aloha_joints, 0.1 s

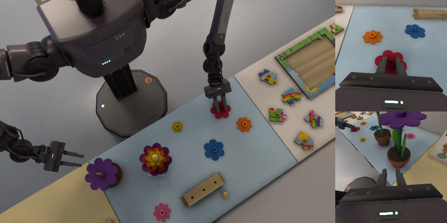R joints 20 118 -77 127 14 28 -119, 343 -329 121, 53 62 -58, 76 -65 0, 24. L joints 13 87 -68 119 19 -20 -108, 448 319 19, 78 -17 -60, -21 -98 0, 25. Torso joints 719. Base. Camera 594 -74 1127, -23 15 -96, 53 85 0
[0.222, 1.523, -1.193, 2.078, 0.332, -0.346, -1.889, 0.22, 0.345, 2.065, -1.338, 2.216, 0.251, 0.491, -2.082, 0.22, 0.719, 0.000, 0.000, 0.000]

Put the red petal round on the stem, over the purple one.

[0.224, 1.533, -1.190, 2.090, 0.327, -0.350, -1.884, 0.00, 0.345, 2.064, -1.338, 2.216, 0.251, 0.491, -2.082, 0.22, 0.719, 0.000, 0.000, 0.000]
